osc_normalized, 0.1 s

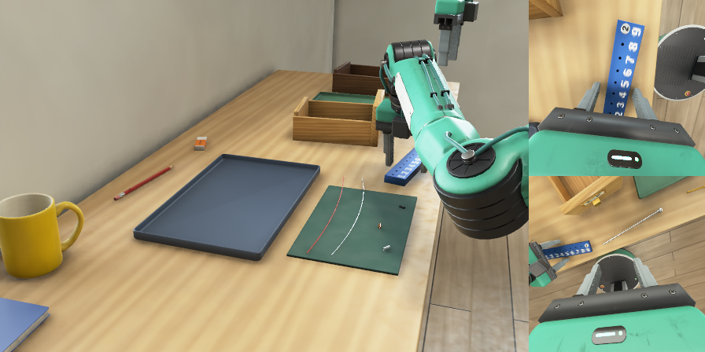R 523 -162 990, 1 1 -100, -10 -99 -1, 60. L 548 40 819, -2 -19 -98, -100 10 0, 60. Camera 350 1086 1233, 40 -83 -39, -90 -43 -1

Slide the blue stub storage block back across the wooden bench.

[0.000, -0.002, -0.001, 0.000, 0.000, 0.000, -0.10, -0.003, -0.028, -0.003, 0.067, -0.006, 0.004, -0.09]
